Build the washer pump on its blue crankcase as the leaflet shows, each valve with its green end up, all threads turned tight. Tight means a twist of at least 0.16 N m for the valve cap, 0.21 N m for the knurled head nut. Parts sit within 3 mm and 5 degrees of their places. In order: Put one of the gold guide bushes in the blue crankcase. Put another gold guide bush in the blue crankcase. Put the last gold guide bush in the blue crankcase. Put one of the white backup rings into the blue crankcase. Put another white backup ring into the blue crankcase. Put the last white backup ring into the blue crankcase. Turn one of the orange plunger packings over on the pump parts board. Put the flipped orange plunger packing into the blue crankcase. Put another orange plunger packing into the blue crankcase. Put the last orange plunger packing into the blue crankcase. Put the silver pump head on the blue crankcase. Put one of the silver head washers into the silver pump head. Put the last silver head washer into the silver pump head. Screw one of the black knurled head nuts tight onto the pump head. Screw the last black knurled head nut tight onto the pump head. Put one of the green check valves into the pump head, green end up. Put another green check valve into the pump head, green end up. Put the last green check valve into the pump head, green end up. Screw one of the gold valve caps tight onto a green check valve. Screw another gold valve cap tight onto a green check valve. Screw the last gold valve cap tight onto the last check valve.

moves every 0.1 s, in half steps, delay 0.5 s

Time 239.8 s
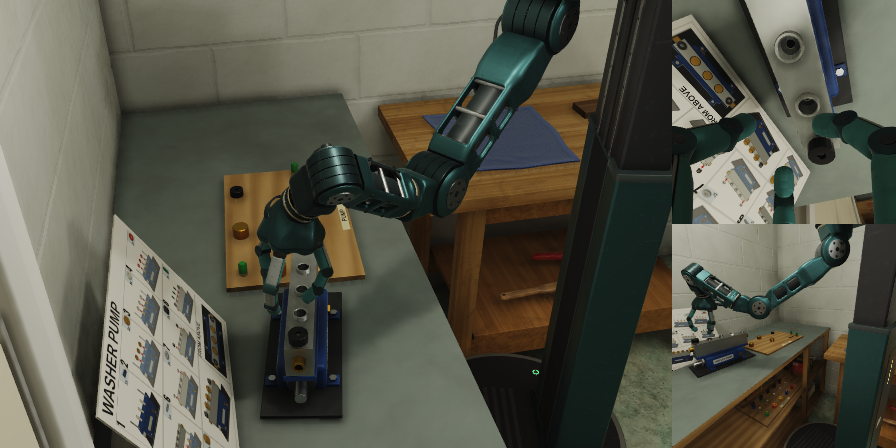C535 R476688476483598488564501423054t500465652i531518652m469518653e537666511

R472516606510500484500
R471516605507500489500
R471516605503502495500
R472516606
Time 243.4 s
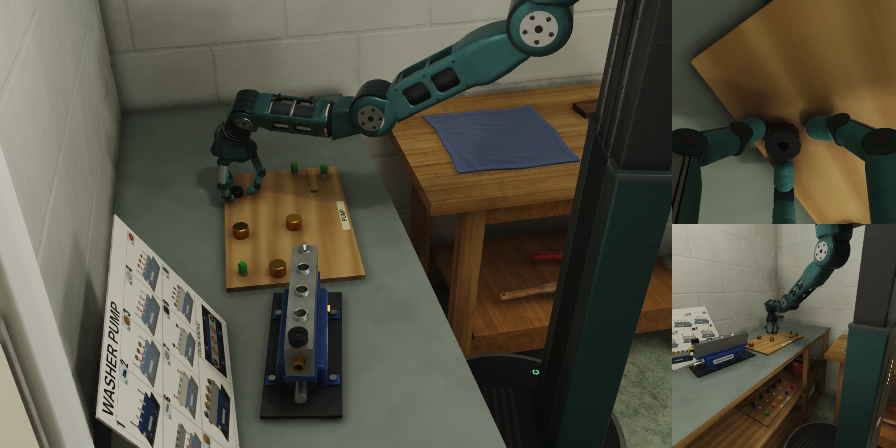C535 R441727608496600502560504420038t500475652i526515652m477513653e517662576

Ri496498500
Ri496498500
Ri496498500
Rt500504499i497498499m505497498
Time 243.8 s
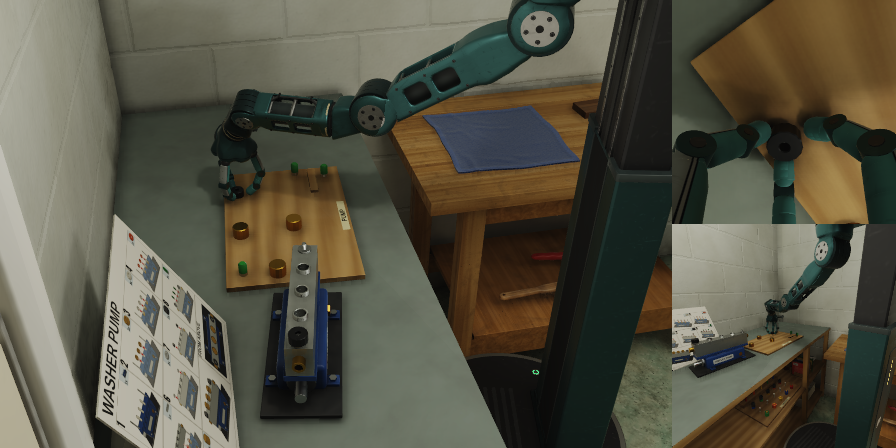C535 R441727608496600502560504420029t500479653i522513652m481511653e517662576

Rt500509497i491495496m511494495
Rt500513494i485491492m517490491
Rt500513494i484491492
hold
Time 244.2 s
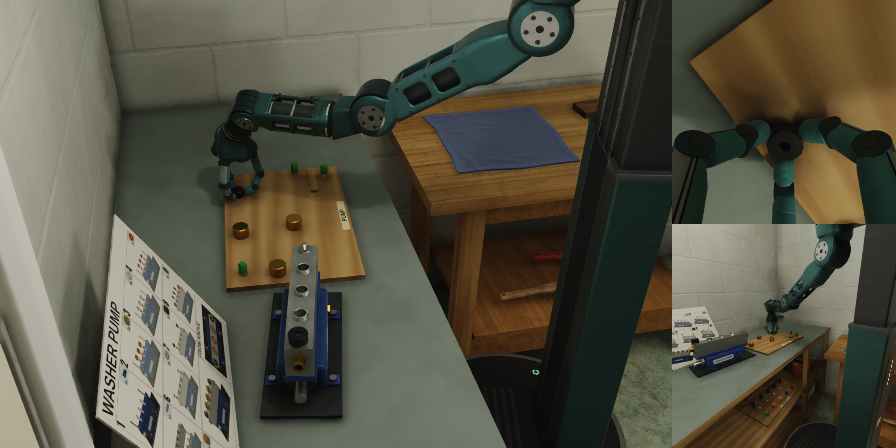C535 R441727608496600502560504420029t500478653i520512652m481511653e517662576

Ri486492493
hold
hold
R504496489500498500500
